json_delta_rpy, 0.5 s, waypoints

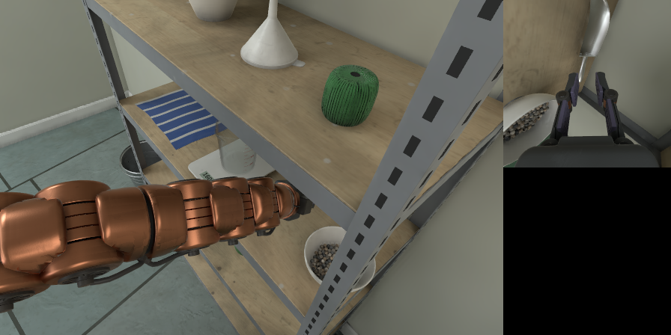R 504 -641 114, 61 -52 -60, 64 -11 76, 25. Camera 56 -535 665, 69 5 -73, 10 -99 4

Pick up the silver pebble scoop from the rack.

{"arm": {"position": {"x": 31.2, "y": -82.2, "z": -35.4}, "rotation": {"roll": 11.0, "pitch": -4.8, "yaw": -16.9}}}
